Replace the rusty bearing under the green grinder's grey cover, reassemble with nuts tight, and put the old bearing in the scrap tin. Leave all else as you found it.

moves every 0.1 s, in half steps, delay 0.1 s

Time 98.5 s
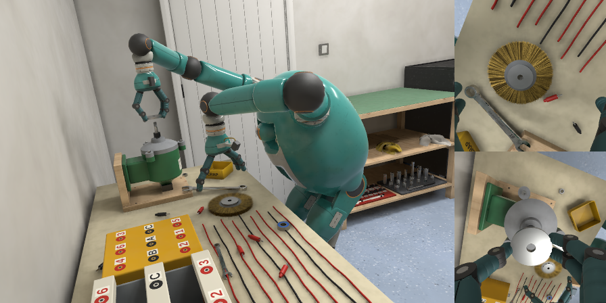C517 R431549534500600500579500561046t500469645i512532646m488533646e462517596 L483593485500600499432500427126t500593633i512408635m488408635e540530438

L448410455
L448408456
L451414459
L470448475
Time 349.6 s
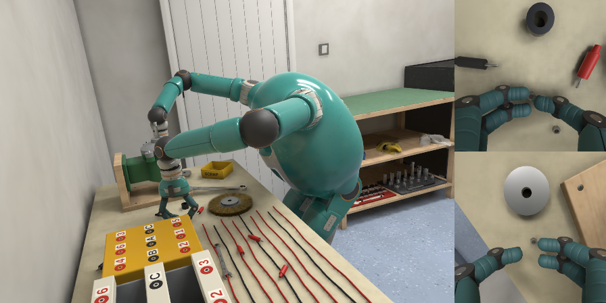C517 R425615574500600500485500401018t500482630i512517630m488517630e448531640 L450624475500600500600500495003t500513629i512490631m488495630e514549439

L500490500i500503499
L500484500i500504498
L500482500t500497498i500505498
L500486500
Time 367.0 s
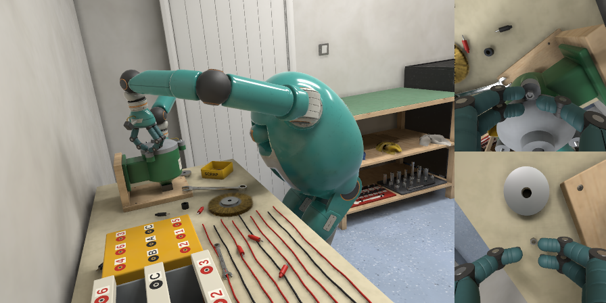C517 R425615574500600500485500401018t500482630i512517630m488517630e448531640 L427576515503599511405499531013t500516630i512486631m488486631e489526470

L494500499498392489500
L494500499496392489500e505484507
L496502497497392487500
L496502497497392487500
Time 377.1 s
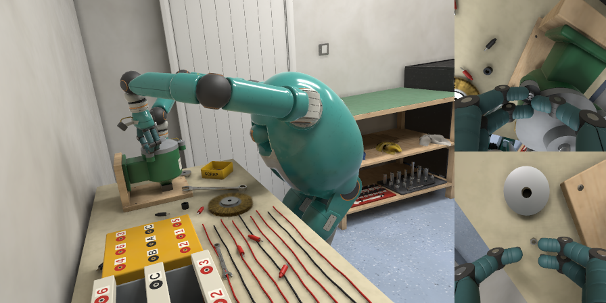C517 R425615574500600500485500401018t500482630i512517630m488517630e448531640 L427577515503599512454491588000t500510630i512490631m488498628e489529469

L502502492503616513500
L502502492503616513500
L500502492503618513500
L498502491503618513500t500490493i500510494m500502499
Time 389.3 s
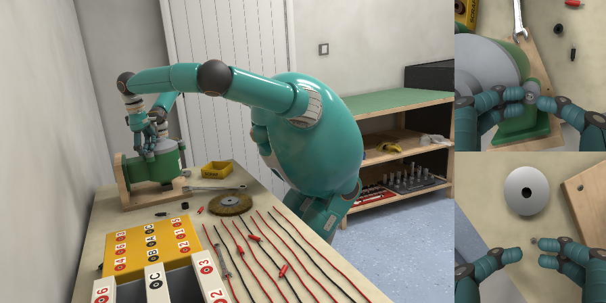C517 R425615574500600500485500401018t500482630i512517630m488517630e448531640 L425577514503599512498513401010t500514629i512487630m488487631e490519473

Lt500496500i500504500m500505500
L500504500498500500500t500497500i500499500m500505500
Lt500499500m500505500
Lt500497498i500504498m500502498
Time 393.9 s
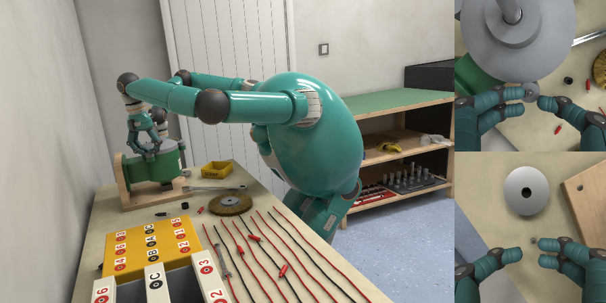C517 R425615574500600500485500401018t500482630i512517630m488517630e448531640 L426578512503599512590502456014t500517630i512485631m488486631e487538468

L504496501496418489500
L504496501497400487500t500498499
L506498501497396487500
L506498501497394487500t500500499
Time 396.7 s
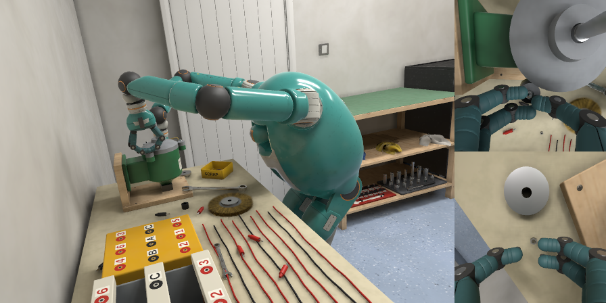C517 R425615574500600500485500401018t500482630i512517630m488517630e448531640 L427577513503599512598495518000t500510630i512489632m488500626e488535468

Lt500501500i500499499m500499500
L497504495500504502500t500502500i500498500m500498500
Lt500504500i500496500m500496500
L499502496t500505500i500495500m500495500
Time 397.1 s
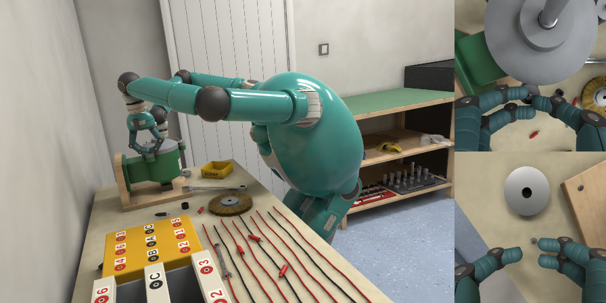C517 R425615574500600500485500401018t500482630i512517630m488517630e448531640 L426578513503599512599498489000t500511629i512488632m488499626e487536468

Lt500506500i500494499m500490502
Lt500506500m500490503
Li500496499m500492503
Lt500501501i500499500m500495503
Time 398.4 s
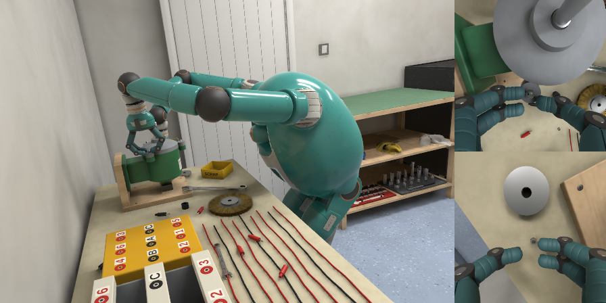C517 R425615574500600500485500401018t500482630i512517630m488517630e448531640 L427577512504599513599495512013t500516629i512485630m488486631e487536467

L505498503497394487500
Re500502500 L504500503497394485500e504484499
L501502504497394485500
L501502504497394487500
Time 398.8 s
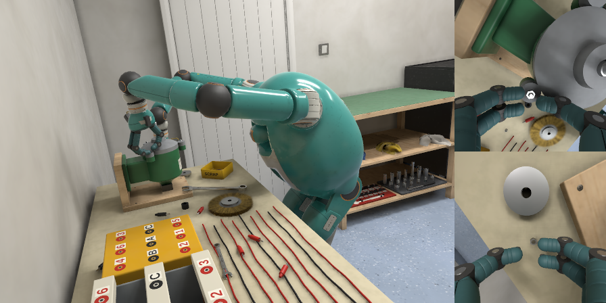C517 R425615574500600500485500401018t500482630i512517630m488517630e448531640 L428577513504599513552487584013t500516629i512485630m488486631e488533467

L501502504497400487500t500496500i500504500m500504500
L502502502498438491500i500505500m500505500
L500502502498478498500t500496500m500505500
Lt500496500i500505500m500505500
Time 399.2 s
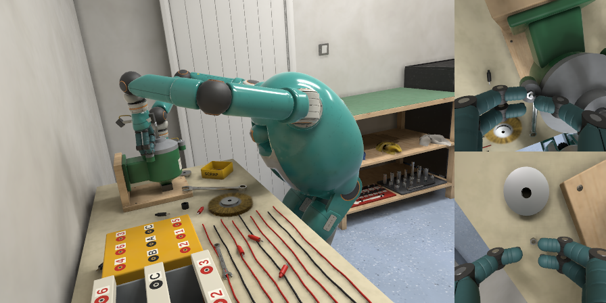C517 R425615574500600500485500401018t500482630i512517630m488517630e448531640 L428577514504599513507487599006t500512629i512489630m488489631e489532467

Li500505500m500505500
Lt500502500i500499500m500505500
Lt500498498i500502498m500501499
Lt500493495i500506496m500503497
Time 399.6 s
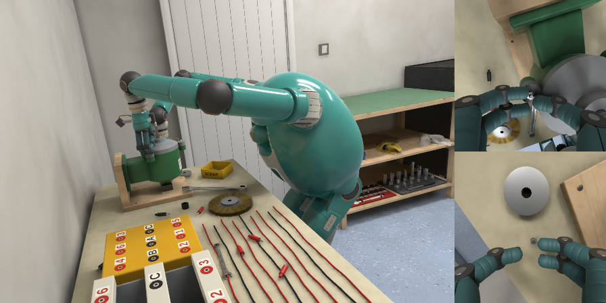C517 R425615574500600500485500401018t500482630i512517630m488517630e448531640 L428577514503599513507487599002t500512629i512490630m488494631e489532467

Lt500489493i500509495m500506495
Lt500488492i500510494m500507495
L500502498500508500500t500488492i500512494m500506497
L501502496501544504500t500488492
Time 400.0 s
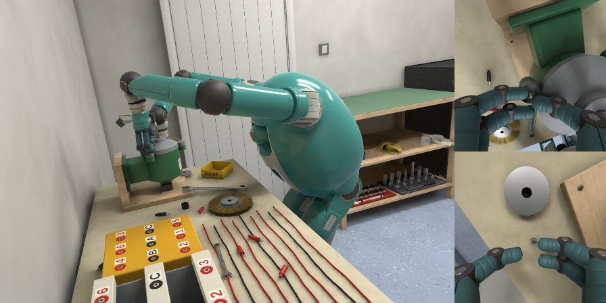C517 R425615574500600500485500401018t500482630i512517630m488517630e448531640 L428577514503599513508487599000t500511629i512489630m488499626e489532467

L499504494502584511500i500513494
L497504493503602513500
L497504493503606513500e498508500
L498504491503608513500
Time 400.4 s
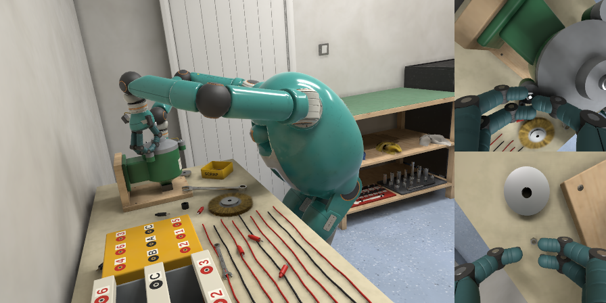C517 R425615574500600500485500401018t500482630i512517630m488517630e448531640 L427577514504599513571489570000t500510630i512489631m488500626e488534468

L498504491503608513500t500487492i500514493m500503499
L495502495503608513500
L495502497503600513500t500490494i500511494m500502499
L496504499502564509500t500496498i500504498m500500499
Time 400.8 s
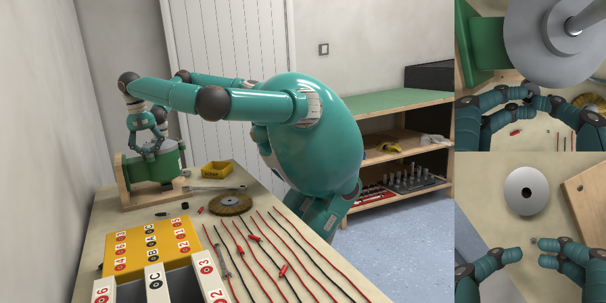C517 R425615574500600500485500401018t500482630i512517630m488517630e448531640 L427577512504599512600495508000t500510630i512489632m488501627e487536468

Lt500501499i500500499m500499499
Lt500503500i500498500m500498500
Lt500505500i500497500m500496500
Lt500506500i500495500m500495500
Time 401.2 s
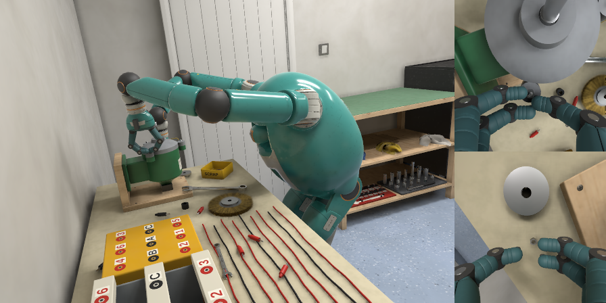C517 R425615574500600500485500401018t500482630i512517630m488517630e448531640 L426578512504599512599498490001t500511629i512488631m488499627e487537468

Lt500507501i500494500m500490502
Lm500490503
Lt500504501i500496500
Lm500495502
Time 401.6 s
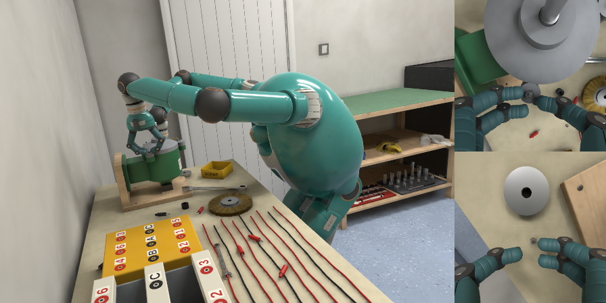C517 R425615574500600500485500401018t500482630i512517630m488517630e448531640 L426578513504599512599498490014t500517630i512483631m488489629e487537468

hold
Li500499500m500498501
Lt500498500i500502500
Lt500495498i500502499m500501500
Lt500492496i500505498m500504498
L500498500t500490495i500507497m500507497
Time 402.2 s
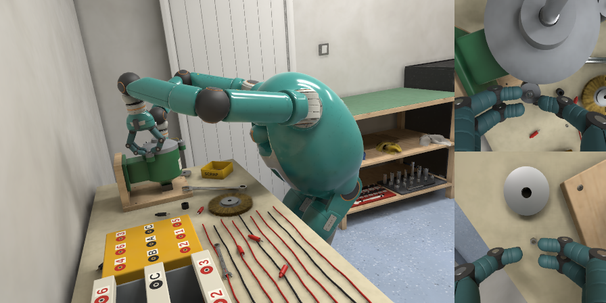C517 R425615574500600500485500401018t500482630i512517630m488517630e448531640 L426578512504599512599498490015t500517629i512483630m488486630e487537468

R496508499500508500500 L500488500t500492496
R492514498500516500500 L499478494t500495498
R492518498500520500500 L500482471498492500500t500501501i500501500m500499500
R493518496500520502500 L503496446498480502500t500507503i500496502m500494502
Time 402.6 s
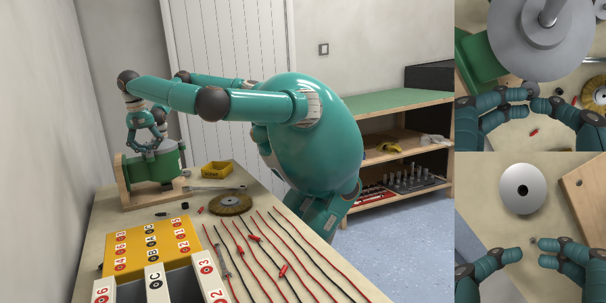C517 R424617574500600500480500402018t500482630i512517630m488517630e447532639 L426575512503599512599498489000t500507625i512489628m488492627e487536468

R496520497500512502500 L506524424496472501500t500510504i500494503m500491503
R498522500500504500500 L508548412494468501500t500509504m500492503e536512446
R500520500 L516560411494466499500
R500514500 L526562415494464499500
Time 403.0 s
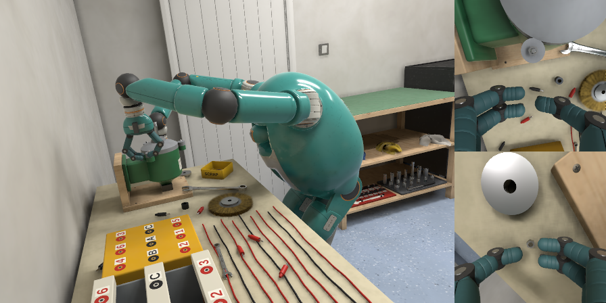C517 R423622573500600500470500404018t500482630i512517630m488517630e446535638 L428581494501600509599498512015t500517629i512484630m488484630e495538456

L537564420494464501500t500501500i500499500
R500504500 L546564426494466501500
L555564432494466499500
L563564442495466497500
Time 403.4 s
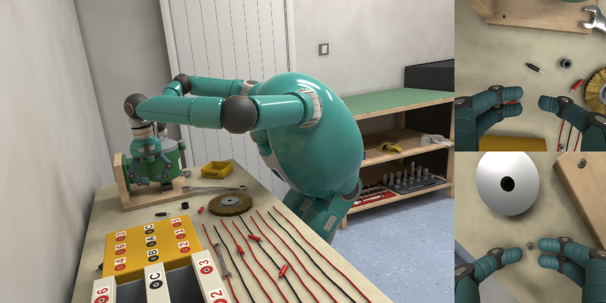C517 R423622573500600500470500404018t500482629i512517630m488517630e446535638 L437595477499600504593499538018t500518629i512483631m488483631e508543444

Rm500500501 L572562450495466497500
Ri500500501 L577562455496466497500
L575564462496474499500
L565562471498486500500
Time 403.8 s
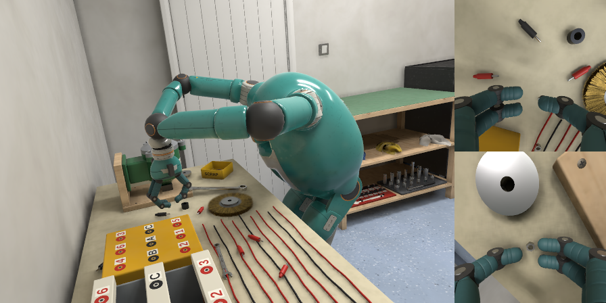C517 R423622573500600500470500404018t500482629i512517630m488517630e446535638 L453609466500600501580500560018t500518629i512483631m488483631e523545435

L538538483
Rm500501501 L513514495500498498500e511494496
hold
hold
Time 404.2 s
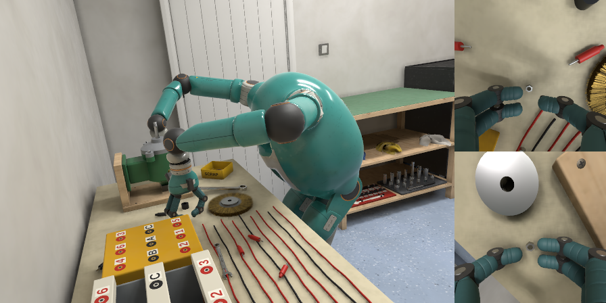C517 R423622573500600500470500404018t500482630i512517631m488516631e446535638 L460616463500600500577500563018t500518629i512483631m488483631e527545433

hold
hold
Rt500505500i500495500m500495500
hold
Rt500505500i500495500
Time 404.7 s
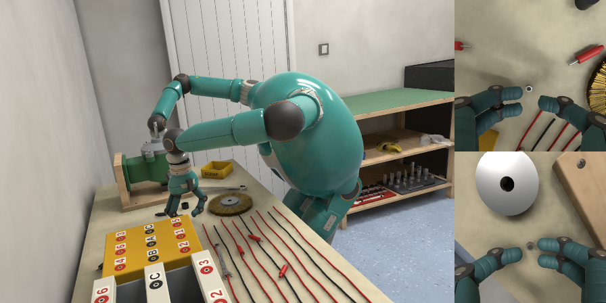C517 R423622573500600500470500404014t500484630i512515631m488515631e446535638 L460616463501600500578499563018t500518629i512483631m488483631e527545433

Rt500504500i500495500m500495500
Ri500495500m500495500
Rt500503500i500495500
Rt500501500i500498500m500495500
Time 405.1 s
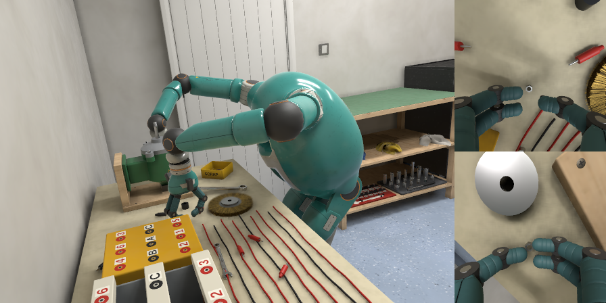C517 R423622573500600500470500404004t500488629i512510630m488509630e446535638 L460616463501600500578500563018t500518629i512483631m488483631e527545433

Rt500499500i500499500m500498500
Rt500501499i500498499
Rt500503498i500497499m500500499
R502500502i500498499
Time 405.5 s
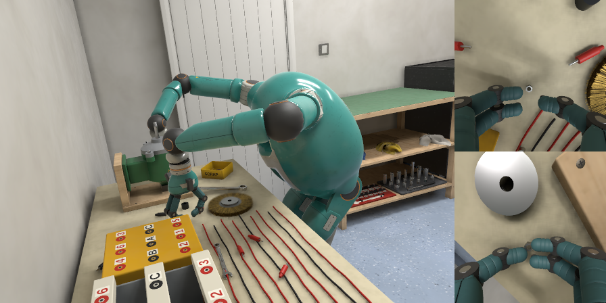C517 R423622573500600500470500404003t500488629i512509630m488506630e446535638 L460616463501600500578499563018t500518629i512483631m488483631e527545433

R502492502i500497499m500499499
R500484500
R500480498
R500484500i500496498
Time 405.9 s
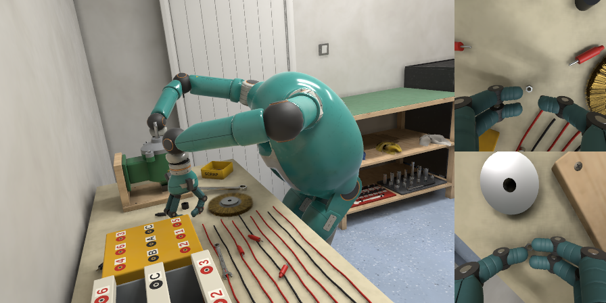C517 R423620573500600500470500404002t500488629i512510631m488506629e447534638 L460616463501600500578499563018t500518629i512483631m488483631e527545433

hold
hold
hold
R498468498500480500500
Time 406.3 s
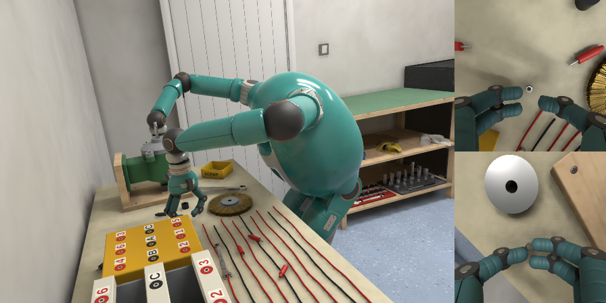C517 R423619573500600500471500404002t500488629i512510631m488505629e447533639 L460616463501600500578499563018t500518629i512483631m488483631e527545433

R497438495500458500500e509470504
R495430495500442500500
R493438493500432500500
R492440490500426498500
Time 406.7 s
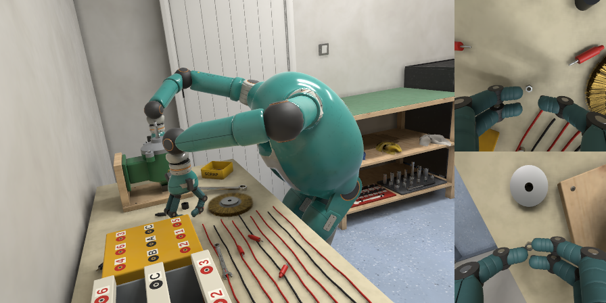C517 R423607573500600500504500400002t500488629i512510631m488505629e448529639 L460616463501600500578499563018t500518629i512483631m488483631e527545433

R492440488500426498500e504484493
R493440486500426500500e504482491
R491440486500424500500e502486488
R489442483500424500500e501488484
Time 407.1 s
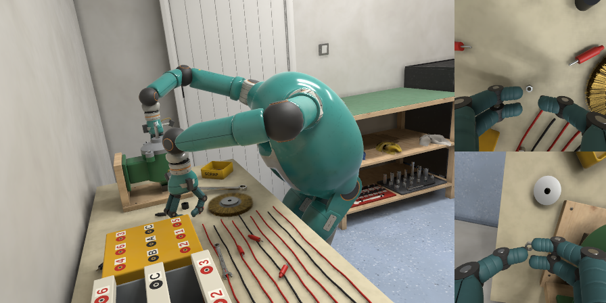C517 R421592570500600500562500422002t500488629i512510631m488505629e449525638 L460616463501600500578499563018t500518629i512483631m488483631e527545433

R488444479500426500500e499488475
R488444477500426500500e499488473
R491444476500424500500e500488471
R491446476500424500500e500490471
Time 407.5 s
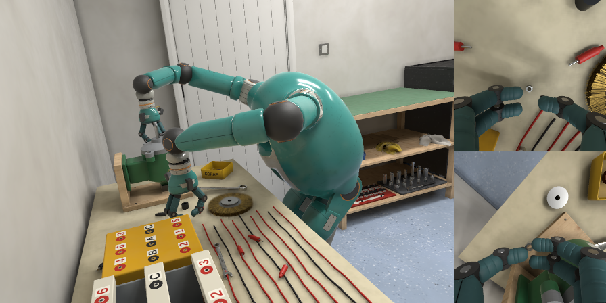C517 R419581566500600500592500460002t500488629i512510631m488505629e449523634 L460616463501600500578499563018t500518629i512483631m488483631e527545433

R491446474500426500500e501488467
R494450470500426500500
R497456465500424500500
R503466454500424500500
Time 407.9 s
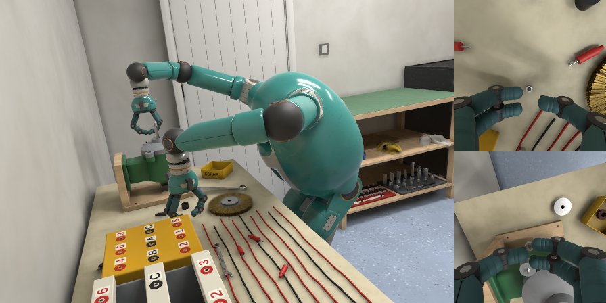C517 R417568558500600500597500522002t500488629i512510631m488505629e449521625 L460616463501600500578499563018t500518629i512483631m488483631e527545433

R511476447500426500500e502496449
R518482444500426500500e505494448
R523486448500428500500e505498456
R522516462500448500500e497512473
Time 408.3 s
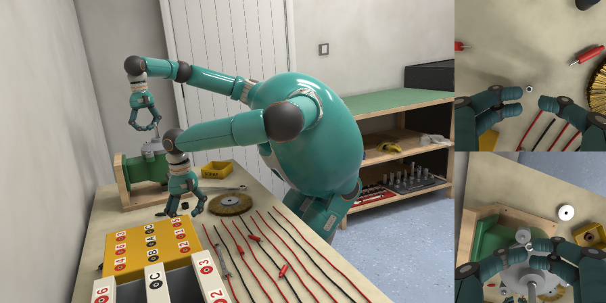C517 R420564548500600500576500566002t500488629i512510631m488505629e449520616 L460616463501600500578499563018t500518629i512483631m488483631e527545433

R515546477500470500500e492520488
R506538489
R503512496
R502502500
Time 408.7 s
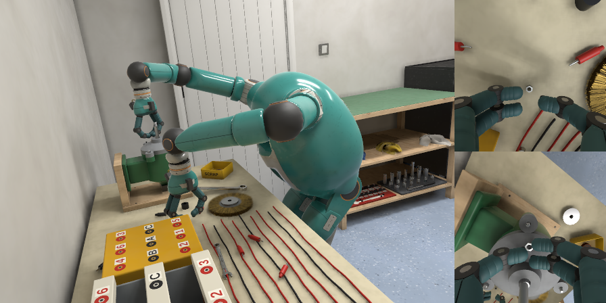C517 R423570544500600500561500579002t500488629i512510631m488505629e449523612 L460616463501600500578499563018t500518629i512483631m488483631e527545433

hold
R495500503500500500500
R486500509502500500500
R476502517506500501500
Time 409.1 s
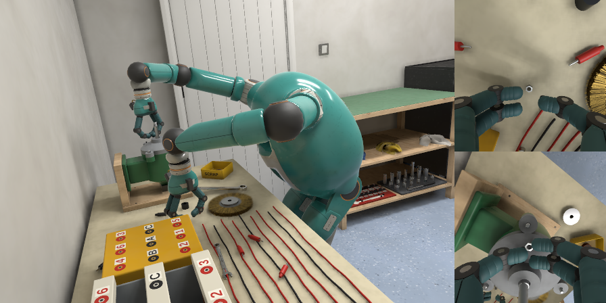C517 R422570544500600501561500579002t500488629i512510631m488505629e449523612 L460616463501600500578499563018t500518629i512483631m488483631e527545433

R479514514506500501500
R486522507506500501500
R493518505
Rt500503499i500495497
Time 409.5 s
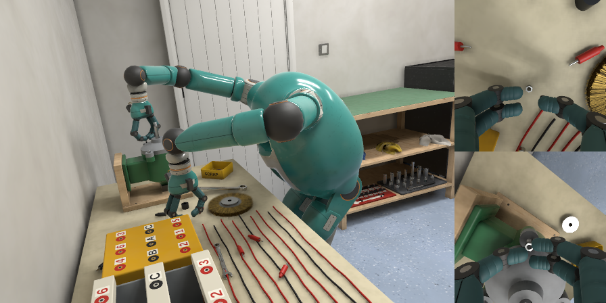C517 R418573547499600505561497579002t500488629i512510631m488505629e448525612 L460616463501600500578499563018t500518629i512483631m488483631e527545433

hold
hold
R500500498
R502502498
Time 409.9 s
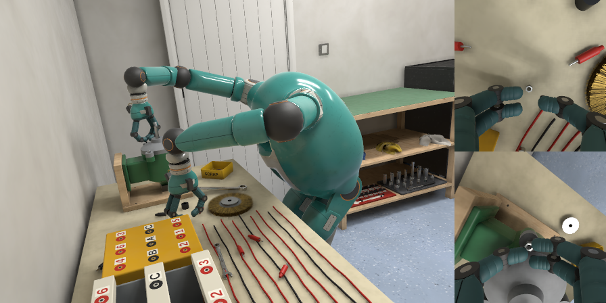C517 R418574547499600505561497579002t500488630i512510631m488505629e448525612 L460616463501600500578499563018t500518629i512483631m488483631e527545433

R502504498
hold
R500502500
R500504500
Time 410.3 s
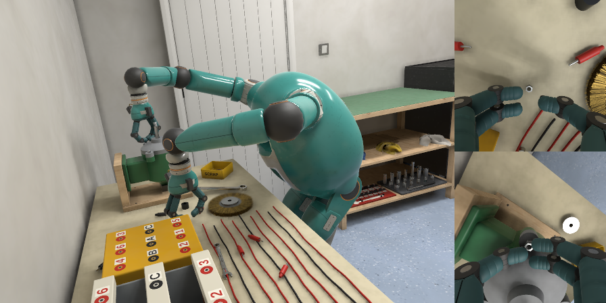C517 R418574547499600505561497579002t500488630i512510631m488505629e448525612 L460616463501600500578499563018t500518629i512483631m488483631e527545433

R500504500
R500504500
hold
hold
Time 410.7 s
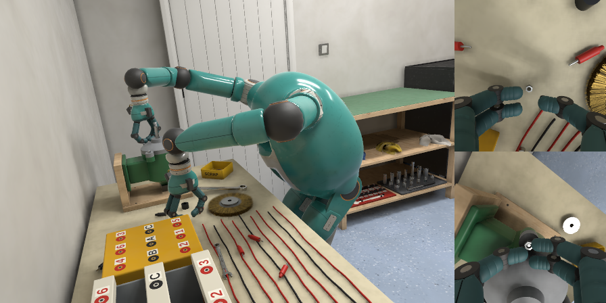C517 R418575547499600505561497579002t500488630i512510630m488505629e448526612 L460616463501600500578499563018t500518629i512483631m488483631e527545433

R496502497500548500500t500505498i500494497m500498500
R495502497500596500500t500505497m500498499e504490489
R492502498500614498500t500506497i500493496
R492502498499616496500i500492496m500499500
